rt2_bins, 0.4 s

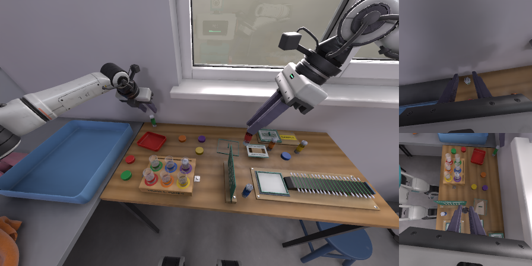R 452 -138 231, 7 41 -91, 99 -17 0, 21. L 700 280 106, 53 -3 -85, -6 -100 0, 43. Base. Camera 152 4 489, 72 3 -70, 5 -100 0

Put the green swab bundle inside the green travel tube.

0 109 201 135 128 128 128 221 128 128 128 128 128 128 170 128 128 128
